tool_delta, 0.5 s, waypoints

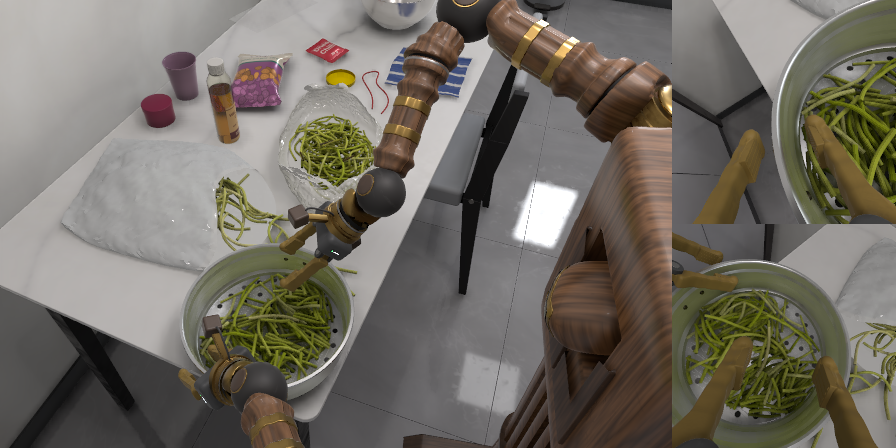R -76 718 558, -67 74 -5, -7 0 100, 60. L -216 805 419, -55 66 51, 68 0 74, 42. Camera 880, 0 74 67, 100 0 0

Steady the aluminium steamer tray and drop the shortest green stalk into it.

R498504487500500500499 L531500437500500500518
